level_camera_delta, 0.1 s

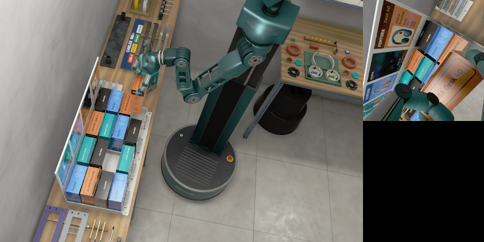R -18 1214 936, -55 84 -4, 82 53 -20, 106, tips 0 27 99, 67 39 152, -69 40 152. Base. Camera 1594, 13 85 51, 99 -15 0

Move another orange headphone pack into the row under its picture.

R510508527498500499485t500500500i491495502m509495502 B500500500
